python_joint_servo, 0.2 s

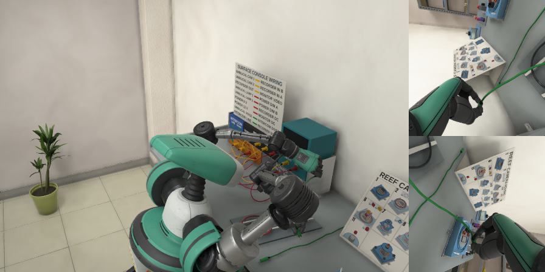R joints 160 22 -118 123 97 -112 81, 412 -168 156, -20 -70 -68, 95 -30 3, 0, tips 13 37 124, 16 58 125, 7 45 63, -10 43 56, -22 41 51. L joints 128 42 -93 100 79 -45 -26, 653 49 194, 73 11 -68, -19 98 -4, 0, tips 14 -37 124, 16 -58 125, 7 -45 63, -10 -43 56, -22 -42 51. Torso joints 131. Base. Camera -230 -911 948, 34 84 -43, 93 -38 0
right.servo_j([2.799, 0.386, -2.052, 2.146, 1.695, -1.950, 1.413])
right.gripper.move(0.000)
right.move_thumb(0.013, 0.037, 0.124)
right.move_index(0.016, 0.058, 0.125)
right.move_middle(0.007, 0.045, 0.063)
right.move_ring(-0.010, 0.043, 0.056)
right.move_little(-0.022, 0.041, 0.051)
left.servo_j([2.230, 0.734, -1.632, 1.749, 1.387, -0.781, -0.453])
left.gripper.move(0.000)
left.move_thumb(0.014, -0.037, 0.124)
left.move_index(0.016, -0.058, 0.125)
left.move_middle(0.007, -0.045, 0.063)
left.move_ring(-0.010, -0.043, 0.056)
left.move_little(-0.022, -0.042, 0.051)
torso.move(0.131)
base.move(0.000, 0.000, 0.000)

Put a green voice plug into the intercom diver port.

right.servo_j([2.822, 0.444, -2.031, 2.154, 1.582, -1.889, 1.227])
right.move_thumb(0.016, 0.050, 0.120)
right.move_index(0.018, 0.046, 0.121)
right.move_ring(-0.010, 0.044, 0.056)
right.move_little(-0.021, 0.042, 0.052)
left.servo_j([2.277, 0.818, -1.604, 1.839, 1.423, -0.859, -0.451])
left.move_thumb(0.015, -0.049, 0.120)
left.move_index(0.018, -0.047, 0.121)
left.move_ring(-0.010, -0.044, 0.055)
